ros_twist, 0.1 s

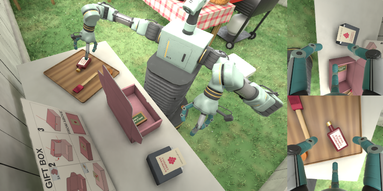R 416 -472 896, 26 -17 -95, -62 -78 -3, 102, tips 0 -59 147, 51 29 147, -51 29 147. L 520 276 976, 44 6 -90, 88 20 44, 76, tips 0 46 146, 40 -23 146, -40 -23 146. Base. Camera 883 211 1534, -53 -26 -81, -56 82 10

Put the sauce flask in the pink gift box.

right_twist: {linear: {x: 0.000, y: -0.008, z: -0.004}, angular: {x: 0.05, y: 0.08, z: -0.01}}
right_gripper: {position: 0.102}
right_thumb: {thumb_x: 0.000, thumb_y: 0.000, thumb_z: 0.000}
right_index: {index_x: 0.000, index_y: 0.000, index_z: 0.000}
right_middle: {middle_x: 0.000, middle_y: 0.000, middle_z: 0.000}
left_twist: {linear: {x: 0.003, y: -0.003, z: -0.001}, angular: {x: 0.00, y: 0.00, z: 0.00}}
left_gripper: {position: 0.076}
left_thumb: {thumb_x: 0.000, thumb_y: 0.000, thumb_z: 0.000}
left_index: {index_x: 0.000, index_y: 0.000, index_z: 0.000}
left_middle: {middle_x: 0.000, middle_y: 0.000, middle_z: 0.000}
cmd_vel: {linear: {x: 0.000, y: 0.000}, angular: {z: 0.00}}
